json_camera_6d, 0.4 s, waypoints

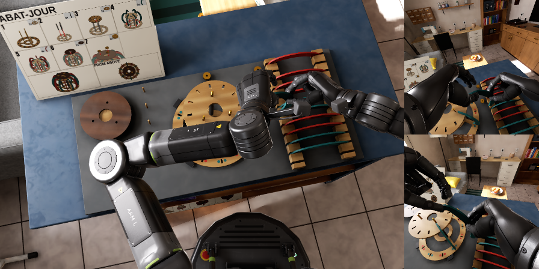R 226 -96 982, -63 27 73, -16 -96 21, 0, tips 15 39 124, 24 54 125, 6 55 125, -10 43 56, -22 42 51. L 166 -103 904, 46 0 89, 26 95 -14, 20, tips 15 -30 124, 23 -64 125, 6 -64 125, -10 -40 66, -21 -39 59. Base. Camera 1165, -1 -27 -96
{"right": {"position": [0.226, -0.096, 0.982], "rotation": [-0.761, -0.014, -0.649, -0.163, -0.964, 0.212], "gripper": 0.000, "thumb": [0.015, 0.039, 0.124], "index": [0.024, 0.054, 0.125], "middle": [0.006, 0.055, 0.125], "ring": [-0.010, 0.043, 0.056], "little": [-0.022, 0.042, 0.051]}, "left": {"position": [0.166, -0.103, 0.904], "rotation": [0.848, -0.299, -0.437, 0.264, 0.954, -0.141], "gripper": 0.020, "thumb": [0.015, -0.030, 0.124], "index": [0.023, -0.064, 0.125], "middle": [0.006, -0.064, 0.125], "ring": [-0.010, -0.040, 0.066], "little": [-0.021, -0.039, 0.059]}, "base": [0.000, 0.000, 0.000]}

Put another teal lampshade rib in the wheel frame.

{"right": {"position": [0.226, -0.096, 0.982], "rotation": [-0.761, -0.014, -0.649, -0.163, -0.963, 0.212], "gripper": 0.000, "thumb": [0.017, 0.055, 0.118], "index": [0.022, 0.045, 0.122], "middle": [0.006, 0.048, 0.122], "ring": [-0.010, 0.042, 0.056], "little": [-0.021, 0.041, 0.051]}, "left": {"position": [0.188, -0.097, 0.938], "rotation": [0.844, -0.338, -0.418, 0.310, 0.941, -0.136], "gripper": 0.020, "thumb": [0.015, -0.031, 0.124], "index": [0.023, -0.063, 0.125], "middle": [0.006, -0.063, 0.125], "ring": [-0.010, -0.040, 0.066], "little": [-0.022, -0.039, 0.059]}, "base": [0.000, 0.000, 0.000]}
